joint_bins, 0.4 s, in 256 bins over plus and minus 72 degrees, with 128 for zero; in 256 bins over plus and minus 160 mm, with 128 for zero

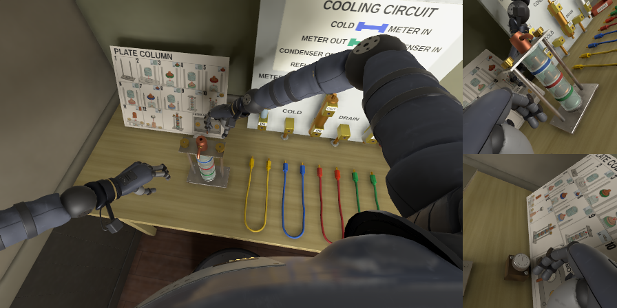R joints 82 26 -131 73 -34 6 141, 591 -91 106, -6 17 -98, 74 67 7, 47, tips 15 16 125, 24 78 125, 7 78 125, -10 40 66, -21 39 59. L joints 54 59 -101 107 40 -1 15, 429 135 122, 17 -30 -94, -47 81 -34, 43, tips 15 -18 124, 24 -76 125, 7 -75 125, -10 -40 66, -21 -39 60. Torso joints 857. Base. Head -15 60. Camera 115 -17 752, 49 -13 -86, -27 -96 0

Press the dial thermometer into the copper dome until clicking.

116 105 137 93 123 147 139 127 128 128 128 128 128 128 128 128 128 128 128 128 128 128 128 127 128 128 128 128 128 128 114 128 128 128 128 128 128 128 128 128 128 128 128 128 128 128 129 128 128 128 128 128
